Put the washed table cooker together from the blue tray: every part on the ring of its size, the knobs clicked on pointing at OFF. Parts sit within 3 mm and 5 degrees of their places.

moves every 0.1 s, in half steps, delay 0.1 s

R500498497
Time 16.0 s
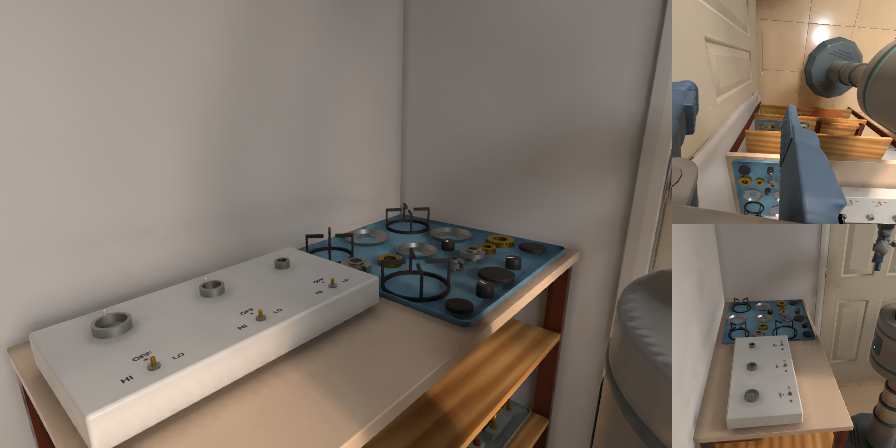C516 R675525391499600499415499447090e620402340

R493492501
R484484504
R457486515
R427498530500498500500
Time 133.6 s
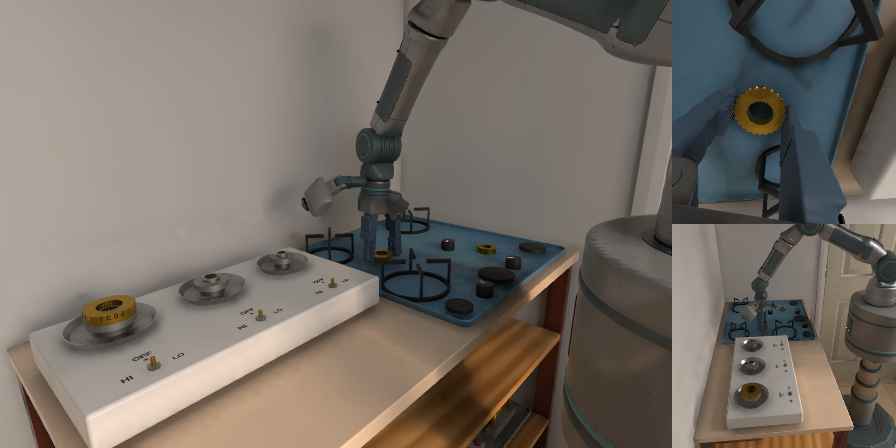C516 R520587479494600497413493452056e560448431

R419444447500508500500
R416448447500508500500
R416450447500506500500
R427456453499506501500
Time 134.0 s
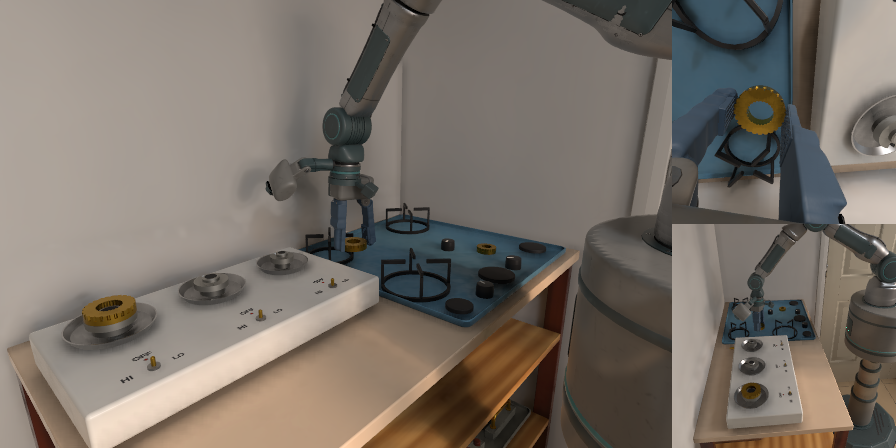C516 R505577469494600498410494456056e554444423

R439466461499506501500
R456474470
R463478474500504500500
R452478468500504500500
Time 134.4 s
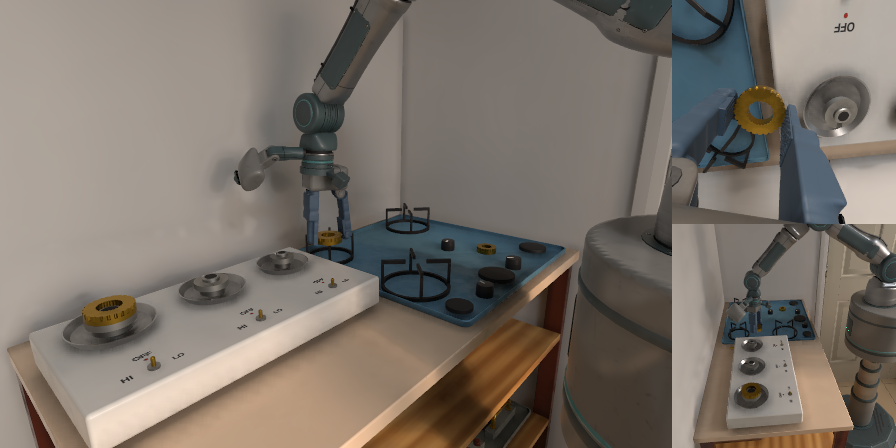C516 R492571461494600497409494460056e548442415

R434474458500506503500
R419476447500506503500
R412478443500508500500
R408482441500508500500
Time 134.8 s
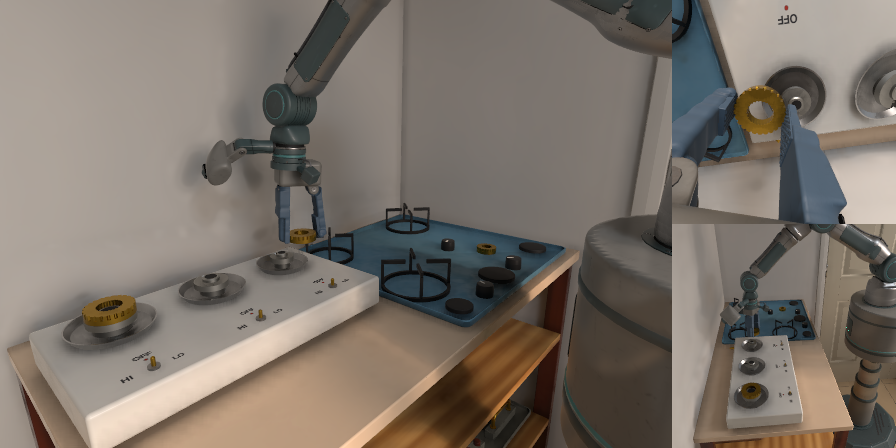C516 R476567451494600498407494464056e541444409

R408482441500508500500
R408482441500508503500
R410482441500508503500
R412484443500508503500
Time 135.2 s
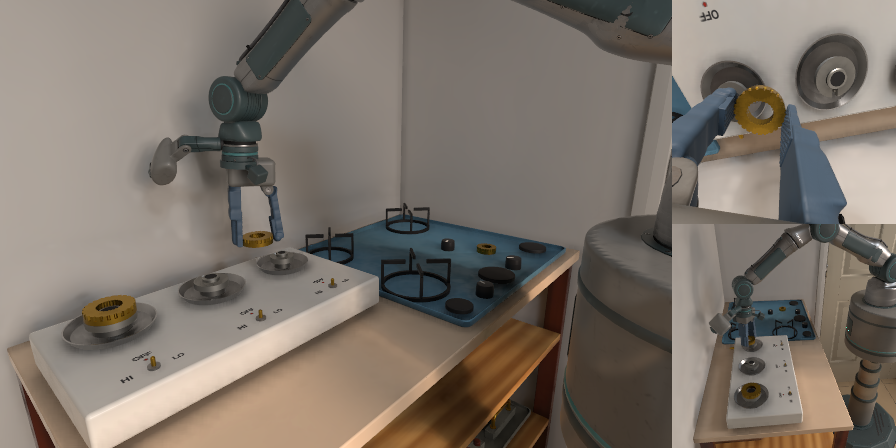C516 R456564439494600498405494470056e532450401

R419484447499506501500
R438486459499506501500
R460490474
R484492488
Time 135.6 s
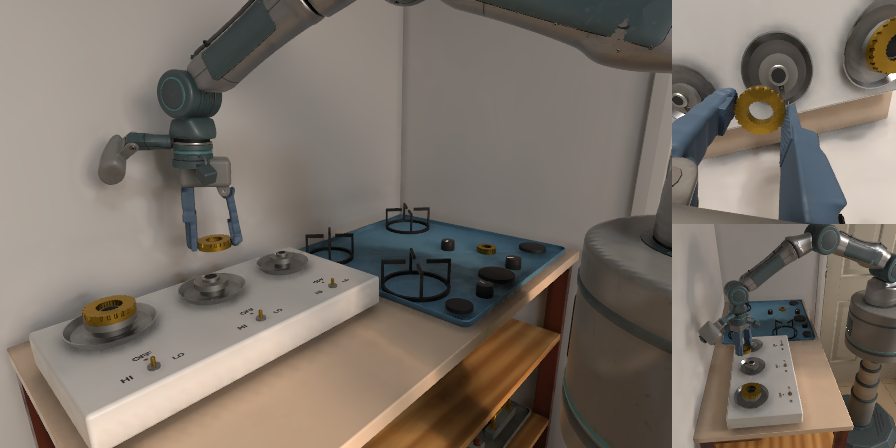C516 R442562431494600498404494474056e526458396

hold
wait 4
R504496499
R506496500
hold
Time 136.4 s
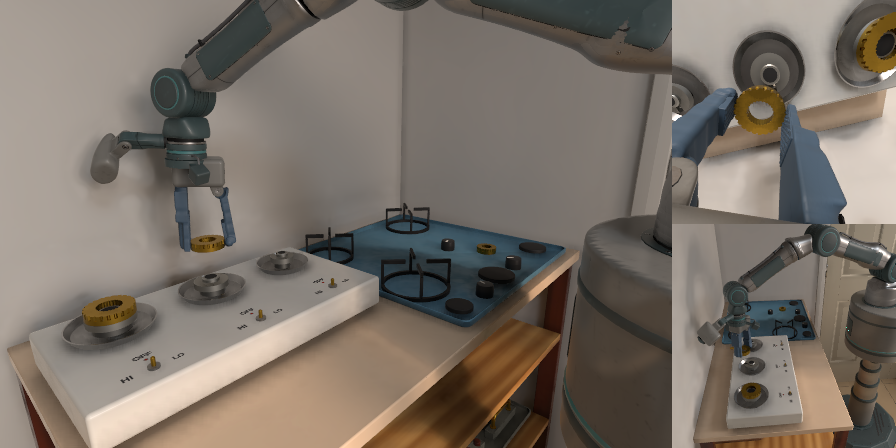C516 R441562430493600498404493474056e526458396

hold
R504496499
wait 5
R506502483
R511512468
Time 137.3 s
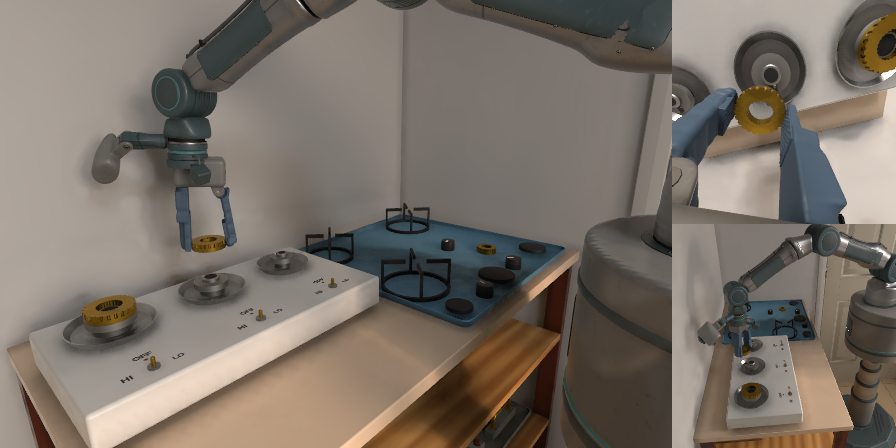C516 R441562430493600498404493474056e526458396

R513524455
R514532457
R510534472501500499500
R506534489
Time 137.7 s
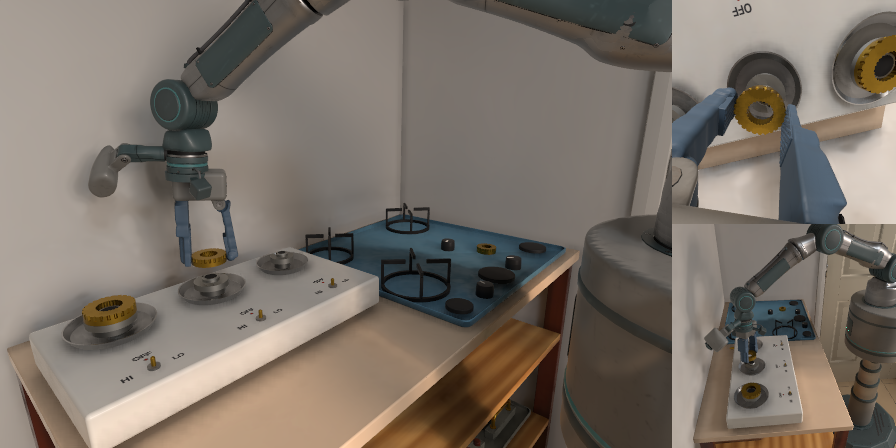C516 R443568422493600498404493474056e525456392

R504528499
R503518500
R503506500
hold
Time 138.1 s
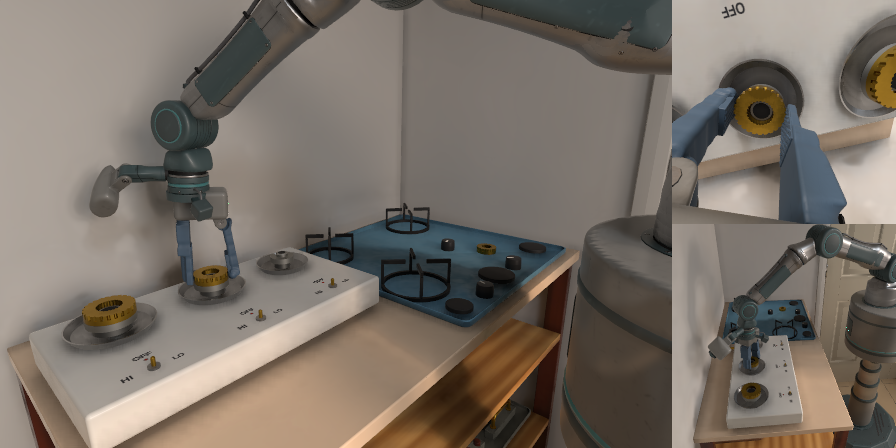C516 R443574421494600498404494474056e524459392

hold
R504500499
R504500499499500501510
R504500499499500501509
hold
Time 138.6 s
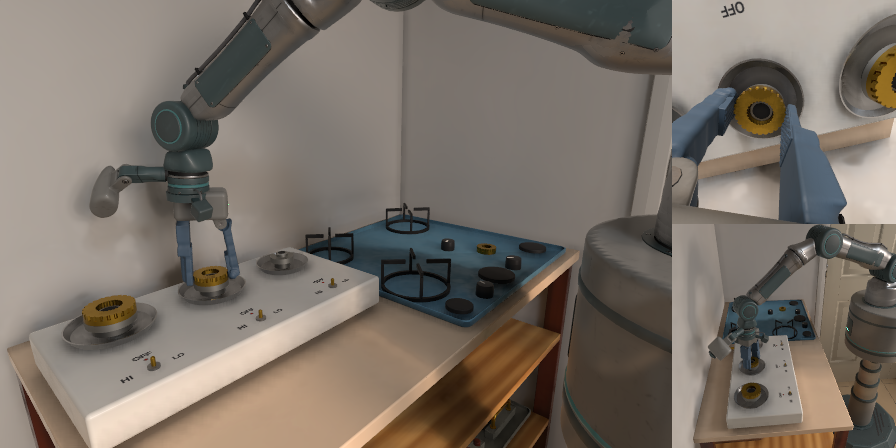C516 R443574421494600498404494474057e524459393

hold
hold
hold
R499482499
R499466499
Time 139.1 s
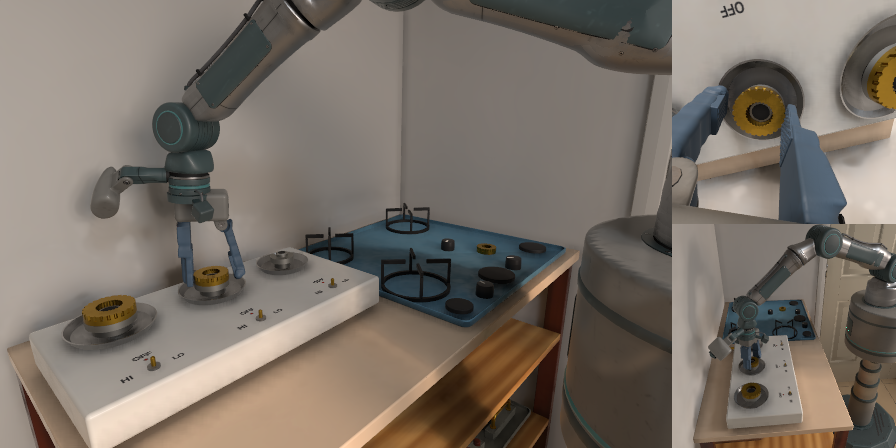C516 R444574421494600498404493474065e524459393

R506446500
R520440506
R546454523
R573482538
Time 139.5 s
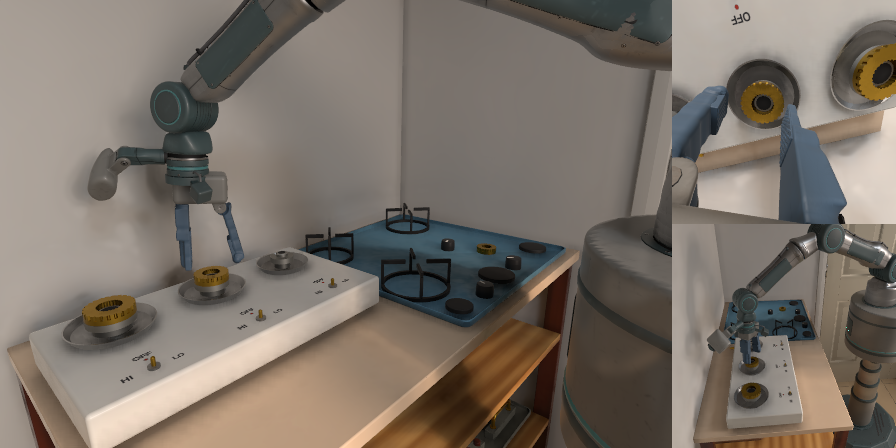C516 R445564422493600498404493474065e528451393

R591502549
R600508552501500499489
R603510552
R603510552
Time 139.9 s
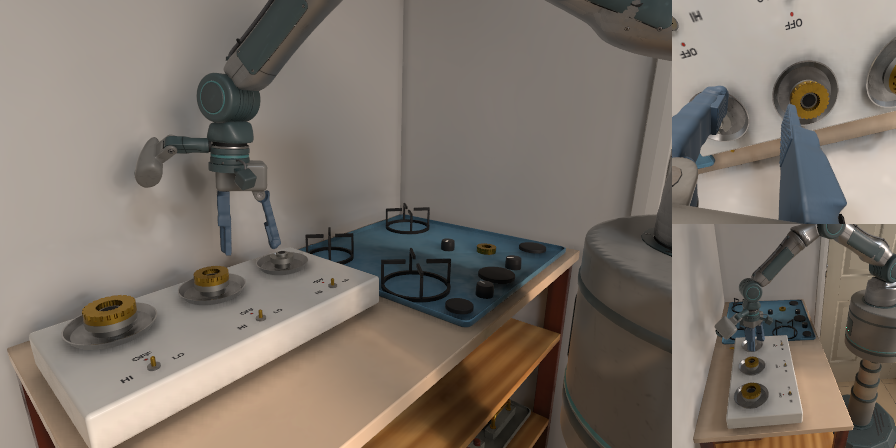C516 R464565432493600498404493474065e537441399

R604510554
R604510554
R603510555
R601510554
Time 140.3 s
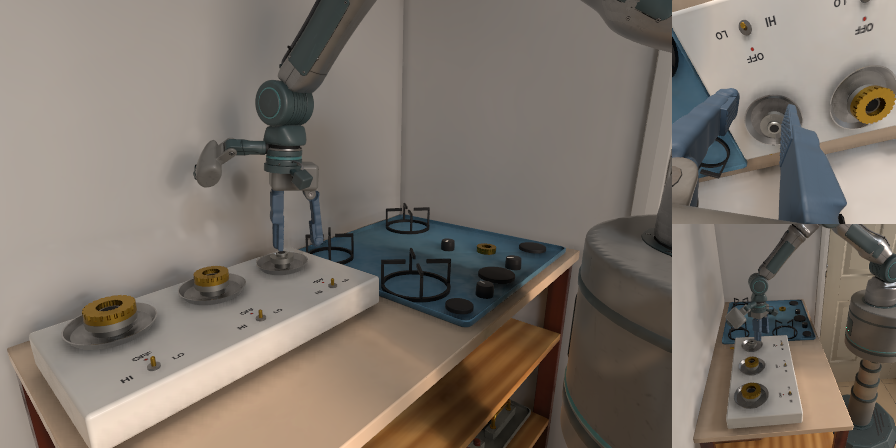C516 R485567444493600498404493474054e546435406

R603512552
R604512554
R604510554
R603510555
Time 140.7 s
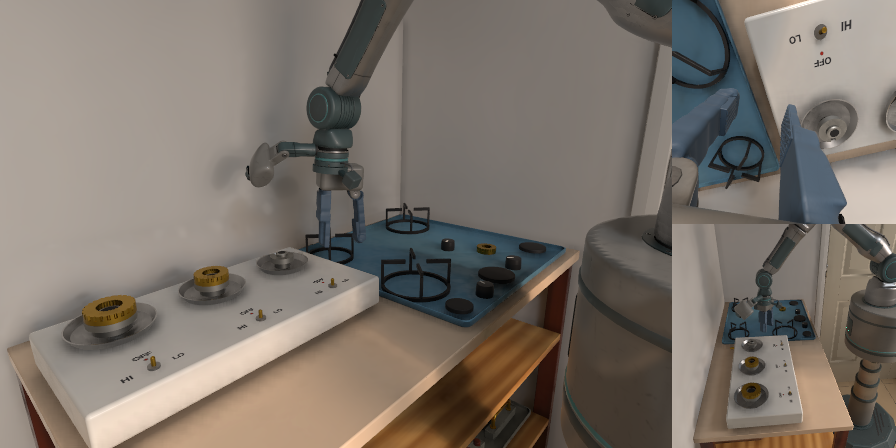C516 R506570455493600498404493474054e556432414

R601510554
R603512552
R603512552
R604510554
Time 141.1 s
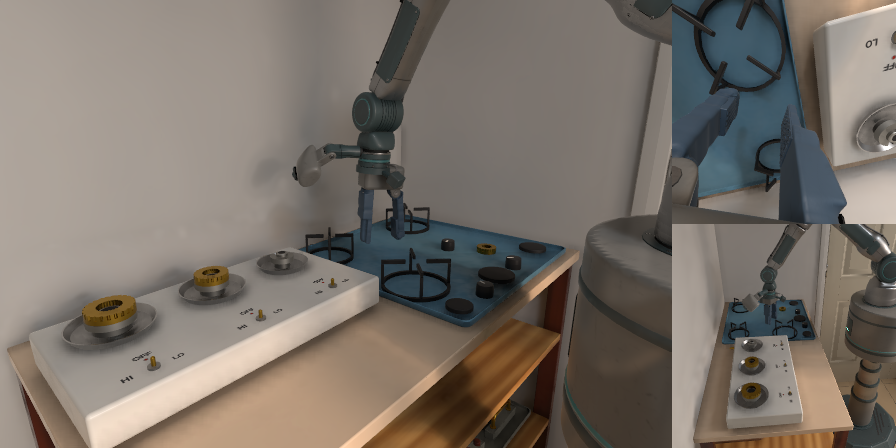C516 R527573466493600498404493474054e567432422

R603510555
R603512552
R601514551
R601514551
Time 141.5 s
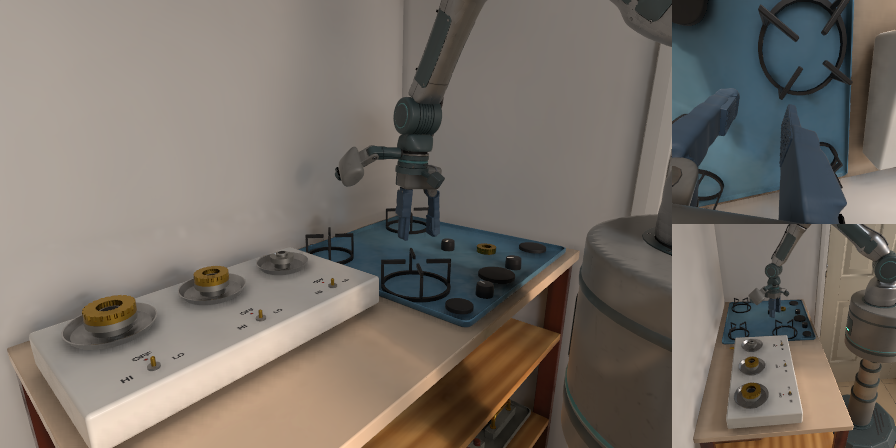C516 R548576478493600498404493474054e578433430

R600514552
R600514552502500496500
R600514552
R600516552
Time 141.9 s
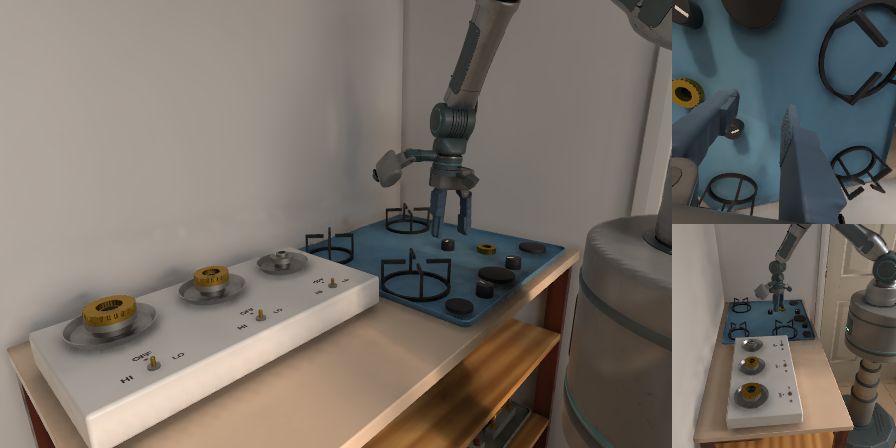C516 R568579489494600498404494474054e590437438

R598514551
R592514546
R571508535
R544506522
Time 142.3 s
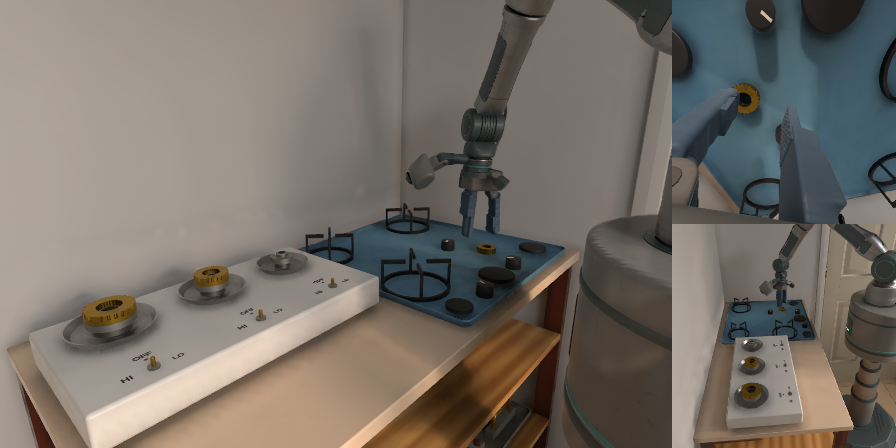C516 R588583500494600498404494474054e601443444

R521500508
hold
hold
hold
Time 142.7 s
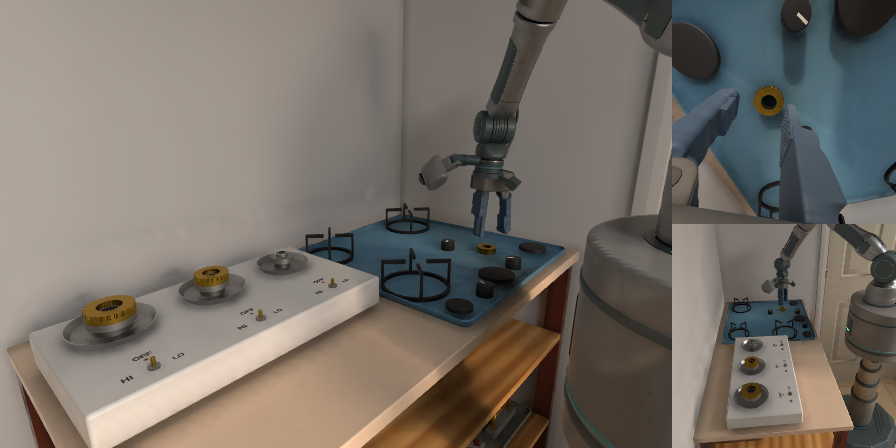C516 R592583502494600498404494474054e603443444

hold
hold
R494498497
hold
hold
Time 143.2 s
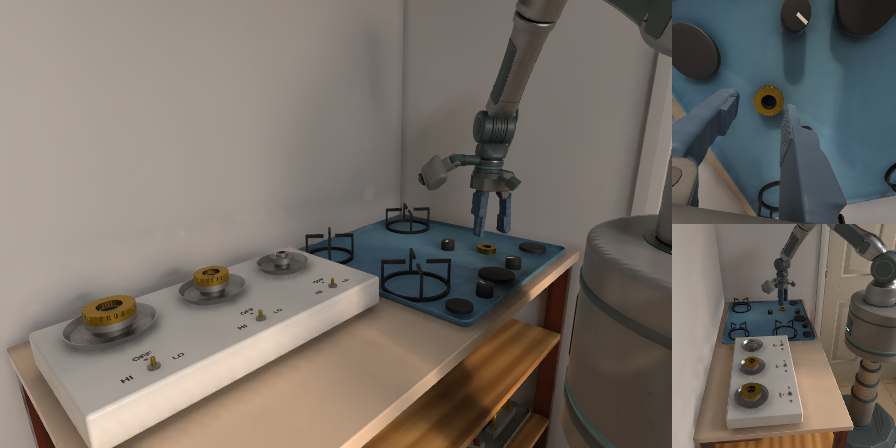C516 R592583502494600498404494474054e602443444

hold
R497512497
R496528498
R494542497
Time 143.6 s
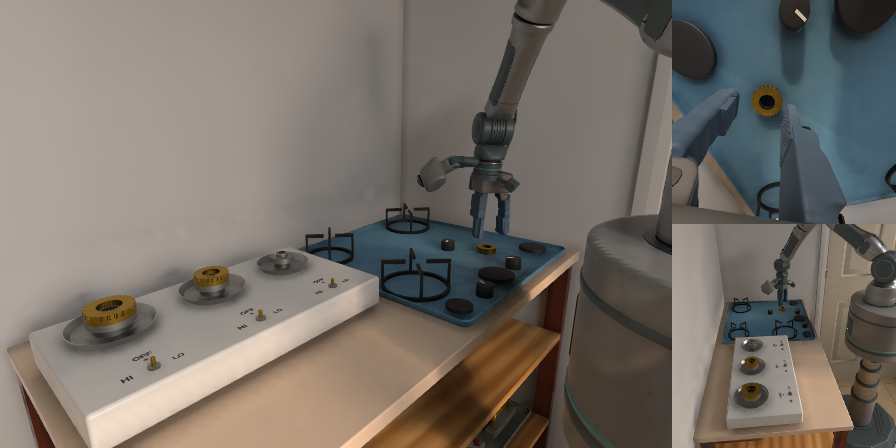C516 R591587502494600498404494474054e602446446

R496544498
R499534496
R500518497
R500506497
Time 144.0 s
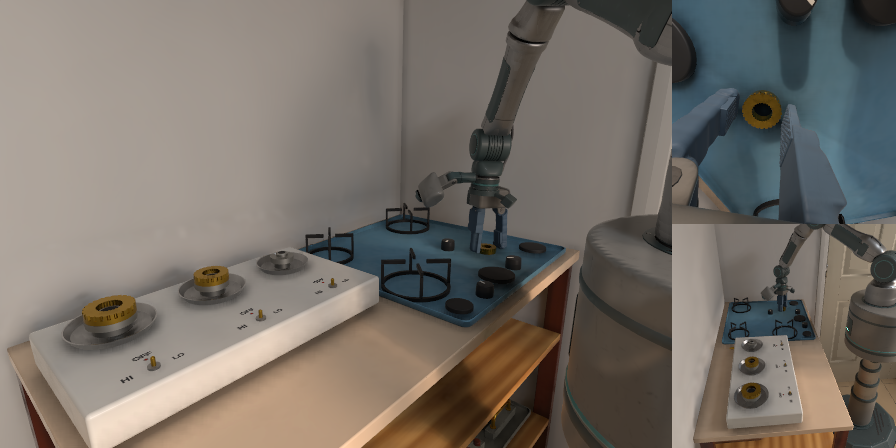C516 R591594502494600498404494474054e601451448

R499502499
hold
R499500499500500500486
hold
hold
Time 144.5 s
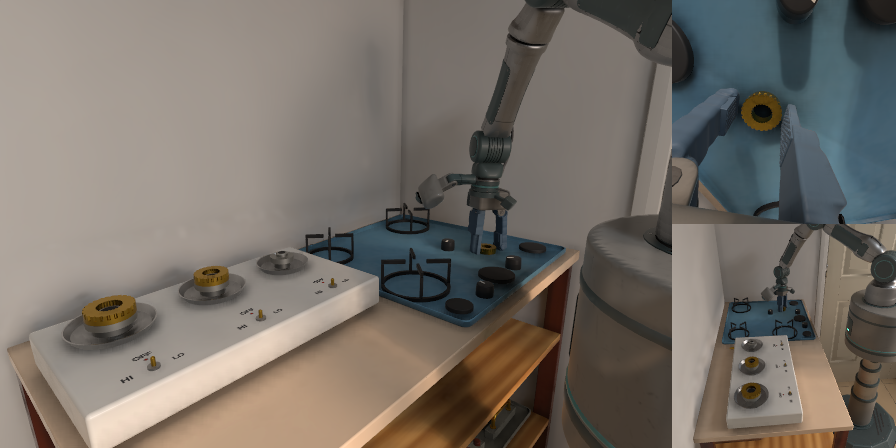C516 R591595502494600498404494474054e601452449

hold
hold
hold
R496486496501502501494
R488472492
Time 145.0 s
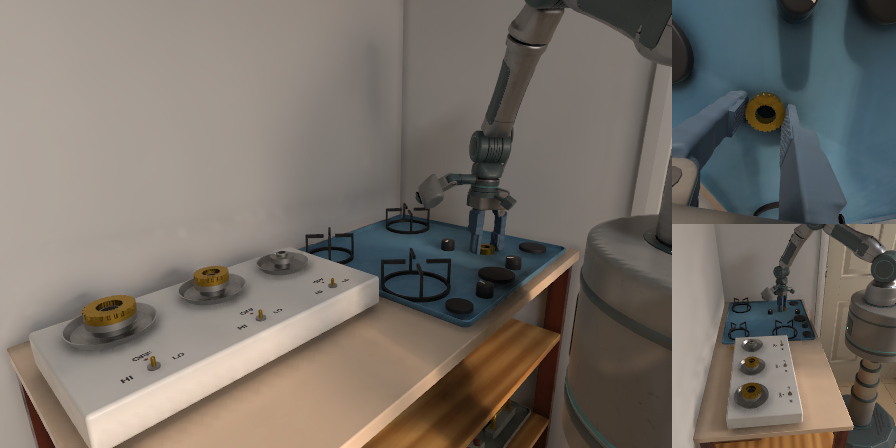C516 R591594502494600498404494474044e601451448

R460462483
R430460472
R408466462
R398470460
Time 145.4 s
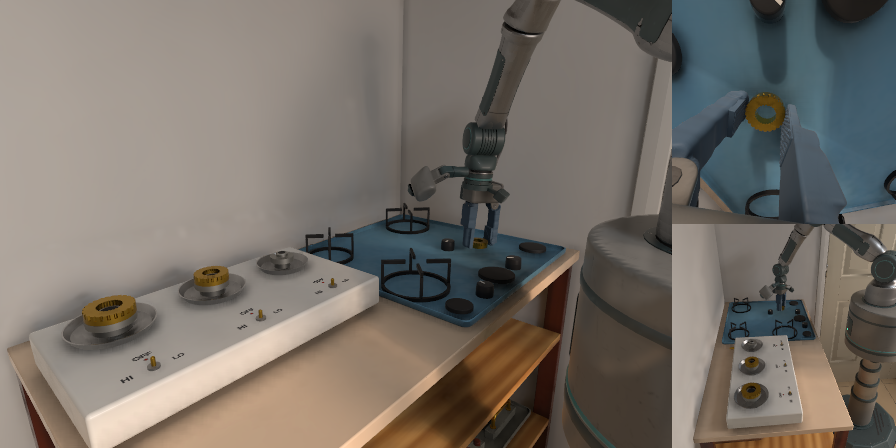C516 R581588498494600499403494475044e594445444

R397472459500498500500
R397472459
R396472458
R394474459
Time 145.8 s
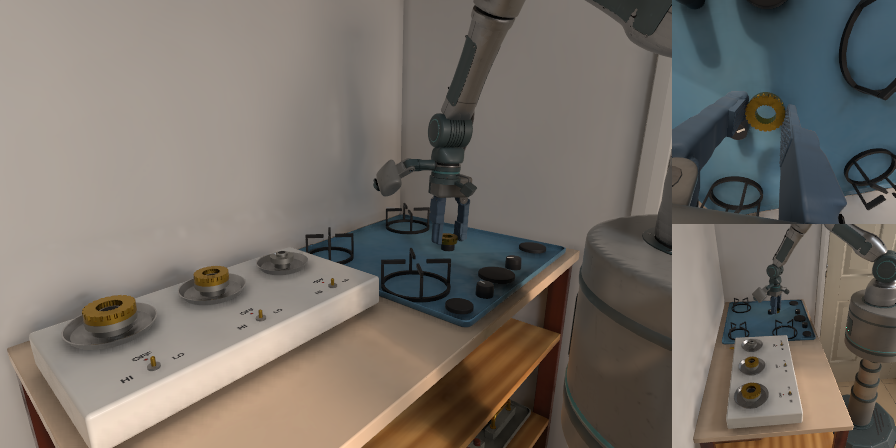C516 R559583490495600499404495474044e581440437

R397474459
R397472459
R397472459
R397472459
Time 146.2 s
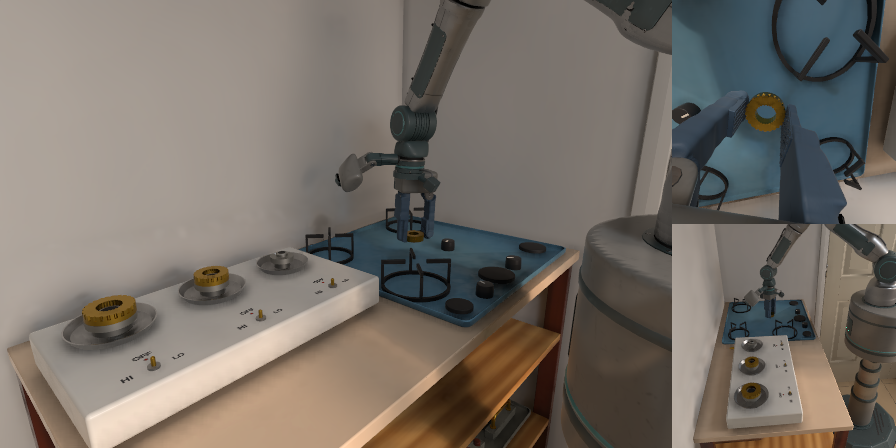C516 R538577482495600499404495474044e569438430

R397474459
R395472460
R397474459
R398472460
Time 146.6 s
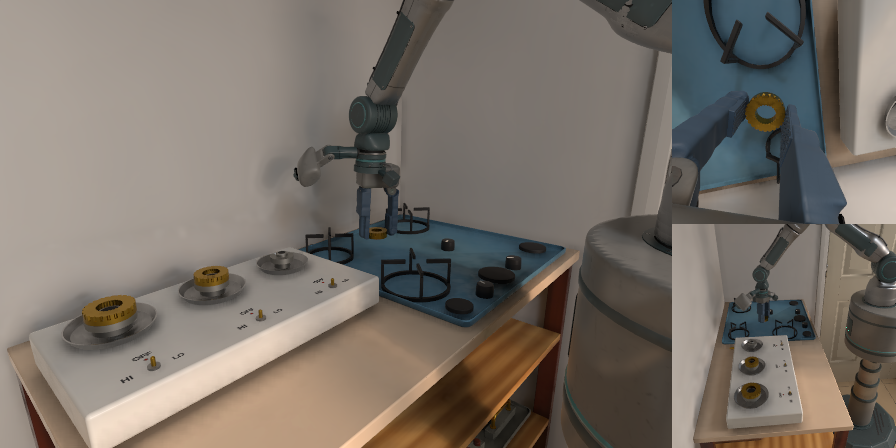C516 R516572474495600499404495474044e559438422

R400472459
R400472459
R400474459
R398472460
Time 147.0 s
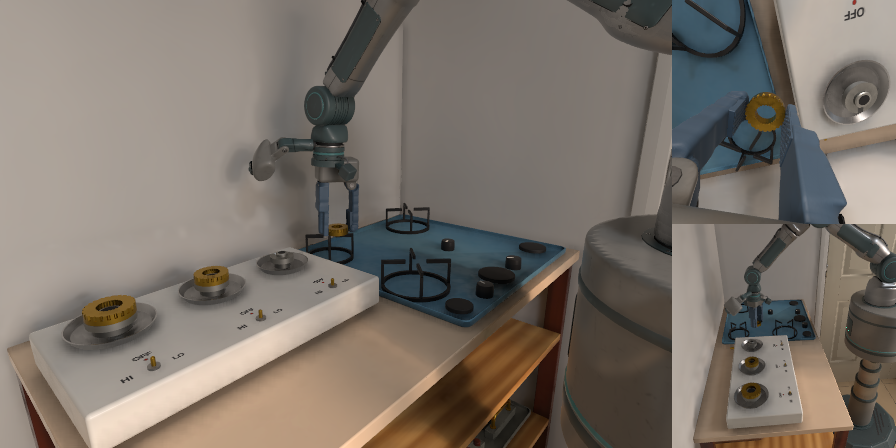C516 R497568467495600499404495474044e551440417

R401474461
R408474465
R432480473
R457484483
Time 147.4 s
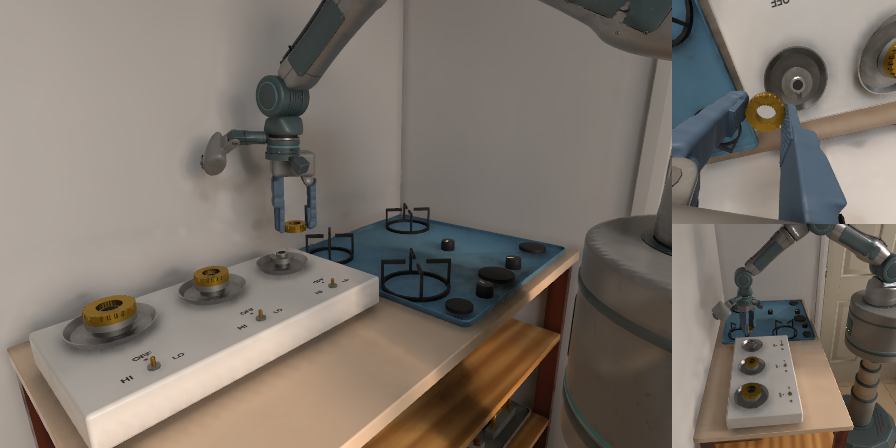C516 R474563458495600499404495474044e541446410

R482492492
R497494497
hold
hold
